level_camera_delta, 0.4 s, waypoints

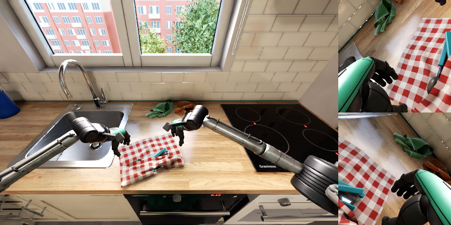R 40 482 389, -1 100 -10, -38 9 92, 50, tips 15 14 125, 21 79 125, 4 79 125, -13 80 122, -28 82 109. L -208 488 340, 3 99 -10, -26 -9 -96, 50, tips 15 -14 124, 21 -79 125, 4 -79 126, -12 -80 122, -28 -82 110. Base. Head 0 39. Camera 714, 0 64 77, 100 0 0

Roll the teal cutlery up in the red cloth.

R475524524492495495501t500500500i500500500m500500500r500501500l500500500 L504522492491491504501t500501500i500499500r500500500l500500500 B500500500 E501500
